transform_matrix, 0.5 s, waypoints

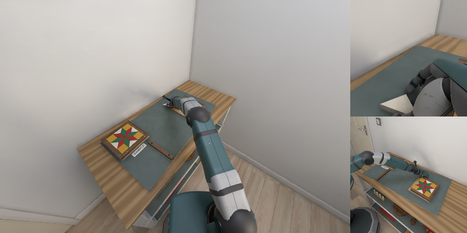R 823 291 28, 22 58 -79, 93 -36 0, 29, tips 15 16 124, 15 77 126, 6 43 74. Base. Camera 21 178 680, 71 4 -71, 6 -100 0
matrix: 0.279 0.934 0.223 0.823 0.735 -0.357 0.576 0.291 0.618 0.003 -0.786 0.028; gripper: 0.029; thumb: 0.015 0.016 0.124; index: 0.015 0.077 0.126; middle: 0.006 0.043 0.074
base: 0.000 0.000 0.000

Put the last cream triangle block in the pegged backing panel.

matrix: 0.277 0.935 0.221 0.823 0.735 -0.354 0.578 0.293 0.619 0.002 -0.785 0.026; gripper: 0.025; thumb: 0.015 0.020 0.125; index: 0.015 0.072 0.126; middle: 0.006 0.044 0.074
base: 0.000 0.000 -0.001
